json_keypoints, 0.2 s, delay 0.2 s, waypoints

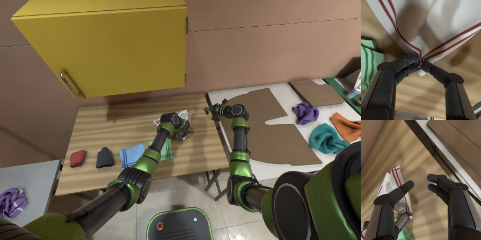R 650 -285 890, 45 9 -89, -52 -78 -34, 27, tips 0 -23 145, 12 21 146, -12 21 147. L 580 -96 794, 0 0 -100, 29 -96 0, 5, tips 0 10 141, 12 -13 144, -12 -13 144. Base. Head -9 54. Camera 106 -12 1653, 57 -9 -82, -15 -99 0
{"right": {"points": [595.4, -295.9, 996.8, 661.6, -266.8, 898.3, 637.5, -303.4, 882.3], "thumb": [0.0, -22.6, 145.3], "index": [11.5, 21.1, 146.3], "middle": [-11.5, 21.2, 146.6]}, "left": {"points": [579.7, -95.6, 914.2, 583.5, -107.7, 794.2, 576.1, -83.4, 794.2], "thumb": [0.0, 9.9, 141.4], "index": [11.5, -12.6, 143.7], "middle": [-11.5, -12.6, 143.8]}, "base": [0.0, 0.0, 0.000], "head": [-0.152, 0.951]}

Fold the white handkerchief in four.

{"right": {"points": [595.7, -295.7, 996.7, 661.9, -266.5, 898.2, 638.0, -302.9, 882.3], "thumb": [0.0, -22.7, 145.3], "middle": [-11.5, 21.3, 146.6]}, "left": {"points": [579.7, -96.6, 909.3, 584.3, -111.2, 789.3, 575.4, -82.2, 789.3], "thumb": [0.0, 13.4, 144.3], "index": [11.5, -13.9, 145.5], "middle": [-11.5, -14.1, 145.8]}, "base": [-0.5, 0.1, 0.000], "head": [-0.152, 0.949]}
